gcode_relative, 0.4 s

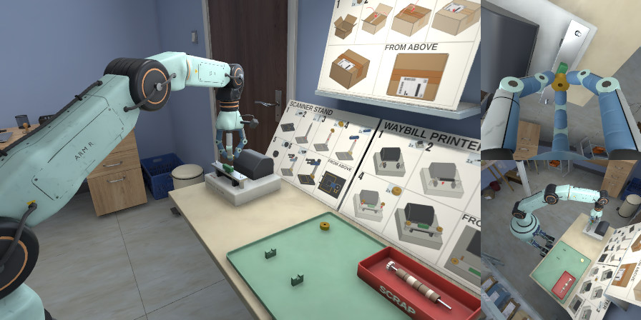R 592 199 146, -6 -2 -100, -97 24 5, 19, tips 0 -18 146, 15 8 146, -16 9 147. Base. Camera 32 -499 488, 60 70 -37, 75 -67 -5

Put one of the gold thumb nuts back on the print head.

G91 G1 X5.1 Y72.2 Z2.2 A0.5 B-2.1 C21.8 S4.6
